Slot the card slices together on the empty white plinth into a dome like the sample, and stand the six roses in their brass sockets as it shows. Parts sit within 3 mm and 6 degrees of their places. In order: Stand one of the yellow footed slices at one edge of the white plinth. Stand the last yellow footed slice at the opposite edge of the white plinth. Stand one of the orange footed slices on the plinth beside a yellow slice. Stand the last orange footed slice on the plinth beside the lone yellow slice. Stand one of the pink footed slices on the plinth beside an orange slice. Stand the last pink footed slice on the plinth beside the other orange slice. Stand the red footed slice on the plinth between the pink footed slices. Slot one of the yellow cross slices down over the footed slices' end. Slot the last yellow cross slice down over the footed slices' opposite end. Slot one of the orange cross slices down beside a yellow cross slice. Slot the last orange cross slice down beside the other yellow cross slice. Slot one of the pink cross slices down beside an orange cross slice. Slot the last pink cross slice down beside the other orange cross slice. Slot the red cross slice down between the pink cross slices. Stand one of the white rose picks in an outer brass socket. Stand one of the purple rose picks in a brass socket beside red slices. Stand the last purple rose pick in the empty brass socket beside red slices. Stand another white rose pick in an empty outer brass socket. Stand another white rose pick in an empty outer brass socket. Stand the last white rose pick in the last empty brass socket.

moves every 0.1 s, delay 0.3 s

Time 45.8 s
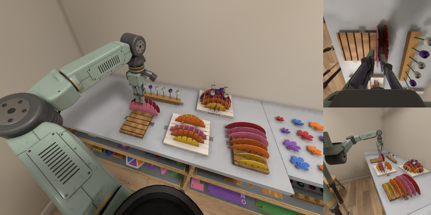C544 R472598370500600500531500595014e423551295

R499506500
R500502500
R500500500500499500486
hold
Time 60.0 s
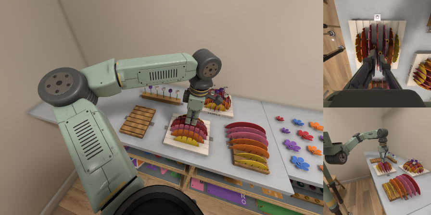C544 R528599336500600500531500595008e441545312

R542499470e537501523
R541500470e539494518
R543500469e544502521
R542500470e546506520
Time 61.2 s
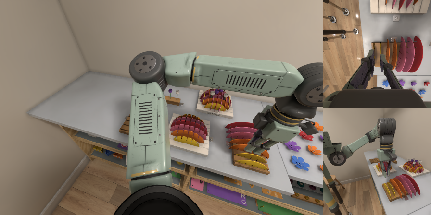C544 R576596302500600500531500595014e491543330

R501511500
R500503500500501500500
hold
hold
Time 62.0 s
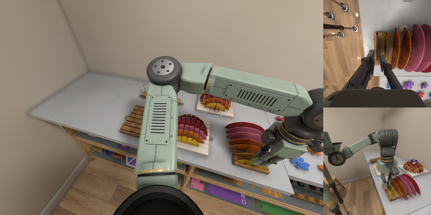C544 R583606297500600500532500595014e499547332

R500506500
hold
hold
R500500500500500500486
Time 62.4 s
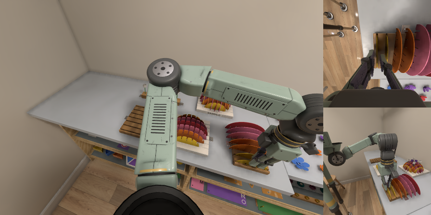C544 R582611297500600500532500595014e499549332

hold
hold
hold
hold
hold
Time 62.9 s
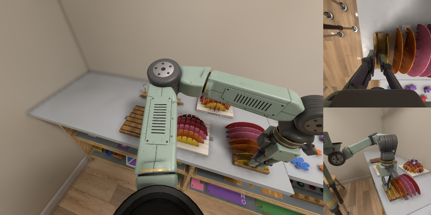C544 R582611297500600500532500595009e499549333

hold
hold
R500494500
R500485500
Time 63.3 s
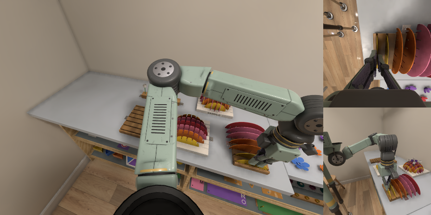C544 R582611297500600500532500595001e499549333

R499473501500501500500
R497461502500503500500
R494458505500507500500
R489464509500512500500
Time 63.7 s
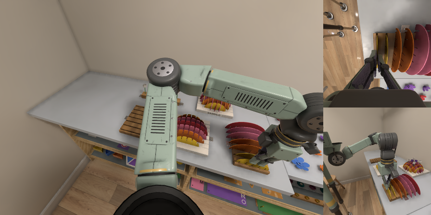C544 R582608297500600500532500595001e499548332

R486474513500515501500
R485483514500518501500
R485491514500519500500
R484495514500519500500
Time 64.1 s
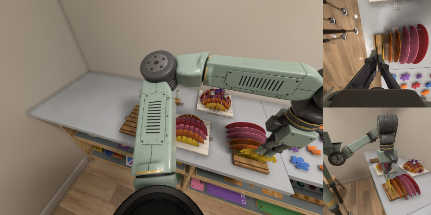C544 R580594299501600500539499592001e495542330

R483497514500519501500
R484499514500518501500
R484500514500518500500e481502498
R484501515500519500500e479498496
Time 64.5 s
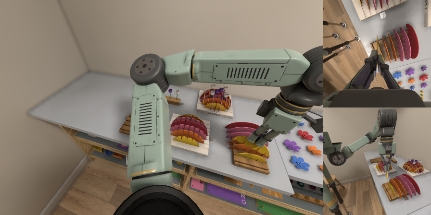C544 R573587305501600500564500577001e488545331

R484500514500519500500e480499496
R484501514500519500500e480498495
R484500514500519500500e481499495
R484500514500519500500e482500495
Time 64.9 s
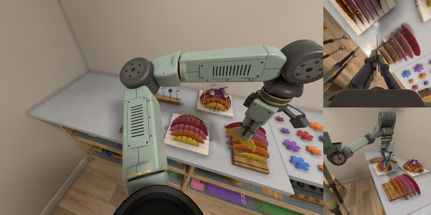C544 R567586311500600500581500559001e480547331

R484500514500518501500e481497494
R484500514501519501500e483499495
R484500514501519500500e483501495
R484500514500519500500e482499493
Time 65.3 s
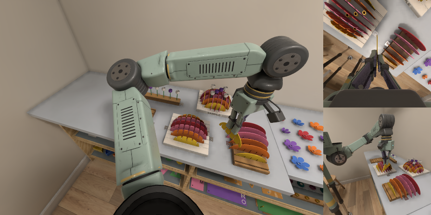C544 R559586317500600500595500531001e472547329

R484501514500518500500e483499493
R484502514500519500500e484502494
R485505514500518500500e485500493
R485511513500517501500e486502494
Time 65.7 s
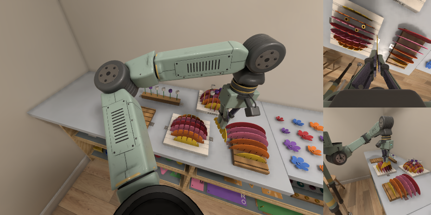C544 R552587324500600500600500504001e465547326

R489516510500513500500e488508497
R493520506500509500500
R496517503500505500500
R499508501
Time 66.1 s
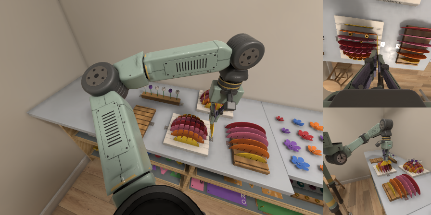C544 R546589329500600500597500477001e458548324

hold
hold
R500504500
R500509501
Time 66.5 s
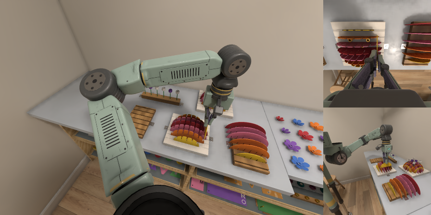C544 R544596331500600500595500469001e455552324

R500513501
R500514500
R500515499
R500514500
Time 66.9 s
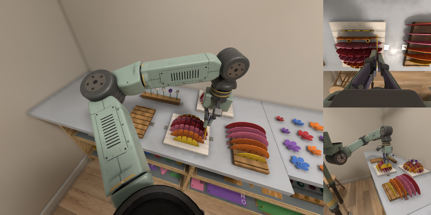C544 R544598332500600500595500469001e455553324

R501509500
hold
hold
R500500500500500500500
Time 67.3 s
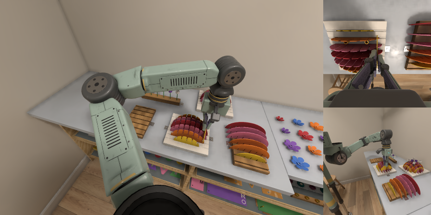C544 R544603331500600500595500469001e455556325

hold
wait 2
R500500500500500500510
hold
R500500500500500500504
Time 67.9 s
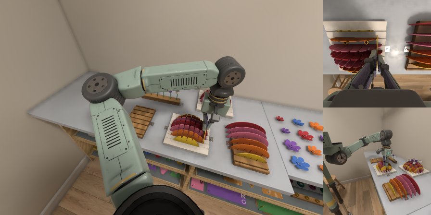C544 R544603331500600500595500469001e455556325

R500496500
R499492500500500500496
R499491500
R500494500500498500500
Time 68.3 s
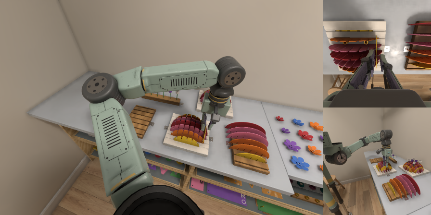C544 R544603331500600500595500469014e455556325

R500497500500482500500
R500499500500462500500
R500500500500449500500
R500500500500447500500
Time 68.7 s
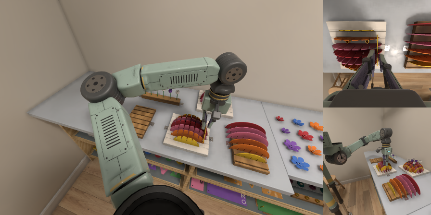C544 R544600331500600500595500469011e455554324

R500500500499447500500
R500499500500447500500e500493497
R500500500500447500500
R500501500500448500500e500502501
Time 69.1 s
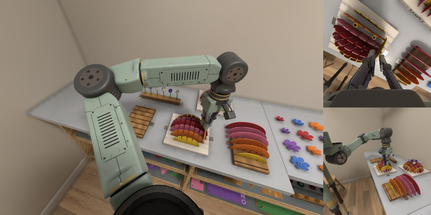C544 R544600331500600500594500534010e454547322

R500503500500465500500e499509504
R500507500500485500500
R500510500500497500500
R500510500
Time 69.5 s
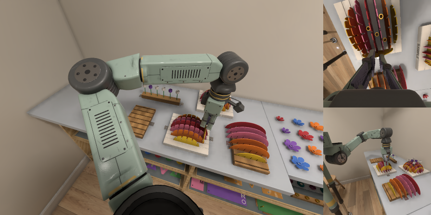C544 R544600331500600500543500590010e454544320

R500511500
R500511500
R500508499
hold
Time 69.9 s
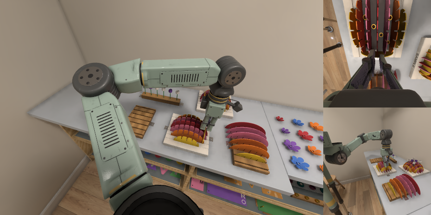C544 R544603331500600500531500595010e454547322

hold
R500491500
R502479498
R511473493
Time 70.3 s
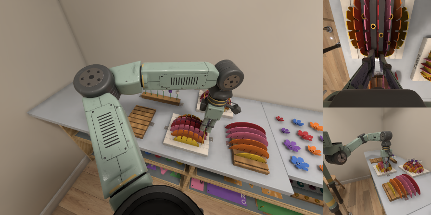C544 R544606332500600500531499595011e454548322

R521476486500500500504
R533484478e531489510
R541492472e541503518
R545498470e547506519
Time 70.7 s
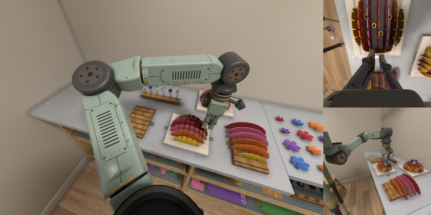C544 R545600331500600500531500595010e456545321

R545500470e547497512
R544501470
R543504471500501500500e548504509
R538514475e545517511
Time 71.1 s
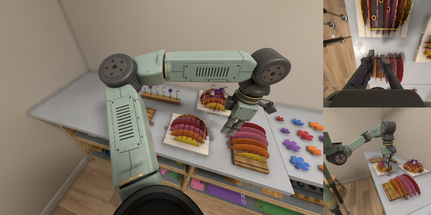C544 R559594321500600500531500595015e472543327

R531524479e537518508
R518527488
R507524495
R501515499
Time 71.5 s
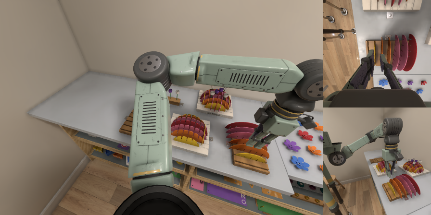C544 R580597307499600500532500595015e493544331

R500505500
hold
hold
R499505501
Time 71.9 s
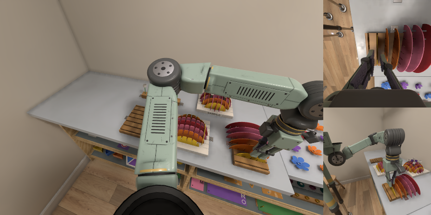C544 R585606303499600500531500595014e499548332

R499510501
R500512500
R500511500
R500506500
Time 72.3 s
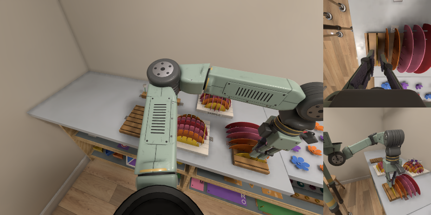C544 R584607304500600500532500595015e499549333

hold
hold
R500500500500500500485
hold
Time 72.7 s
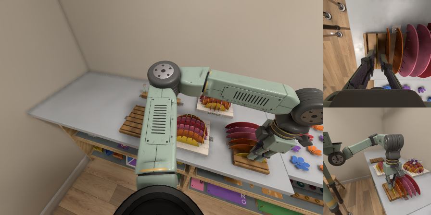C544 R584611304500600500532500595014e499551333

hold
hold
hold
hold
hold
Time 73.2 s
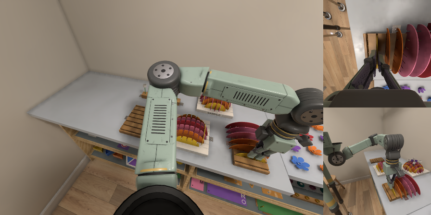C544 R584611304500600500532500595002e499551333

hold
R500494500
R500485500
R499472501500499500500
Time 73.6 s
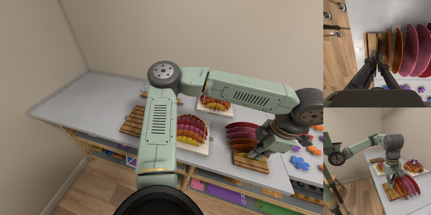C544 R584611304500600500532500595001e499551333

R497459502500498500500
R490456505500494500500
R481461510500488500500
R474472514500484500500
